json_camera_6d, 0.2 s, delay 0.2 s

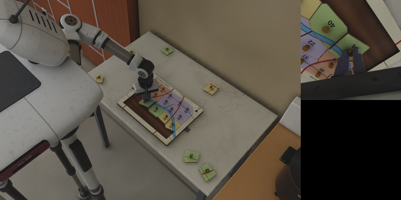R -19 -4 1463, 1 59 81, -96 23 -15, 11. Base. Camera 1223, -1 -59 -81
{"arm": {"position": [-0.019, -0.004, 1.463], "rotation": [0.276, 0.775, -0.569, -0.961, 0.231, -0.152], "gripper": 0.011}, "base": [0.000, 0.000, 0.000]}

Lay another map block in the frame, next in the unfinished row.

{"arm": {"position": [-0.019, 0.001, 1.468], "rotation": [0.267, 0.776, -0.571, -0.964, 0.224, -0.147], "gripper": 0.000}, "base": [0.000, 0.000, 0.000]}
